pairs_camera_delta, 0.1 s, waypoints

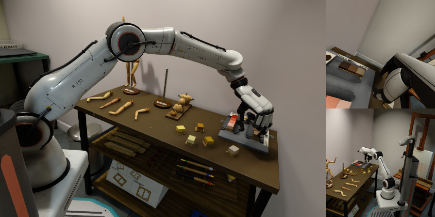R 363 90 765, -4 91 40, 78 28 -56, 31, tips 21 31 177, 22 103 179, 9 62 103, -14 58 91, -30 56 82. Base. Camera 450, 11 -90 -43

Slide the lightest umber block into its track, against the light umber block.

position x=-38 y=+11 z=-29 rotation rx=-1.2 ry=+5.3 rz=+2.9 grip=-1 thumb thumb_x=+0 thumb_y=+0 thumb_z=+0 index index_x=+0 index_y=+0 index_z=+0 middle middle_x=+0 middle_y=+0 middle_z=+3 ring ring_x=+0 ring_y=+0 ring_z=+2 little little_x=+0 little_y=+0 little_z=+1 | base forward=+0 left=-1 turn_left=+0.0
